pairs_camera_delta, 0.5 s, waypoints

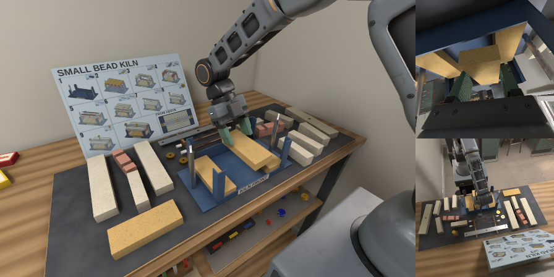R 84 -9 532, 38 91 19, 84 -42 33, 56. Base. Camera 410, -1 -82 -57

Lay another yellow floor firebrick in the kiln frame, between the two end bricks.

position x=+0 y=+22 z=+21 rotation rx=-0.1 ry=+0.0 rz=+0.0 grip=-14 | base forward=+0 left=+0 turn_left=+0.0
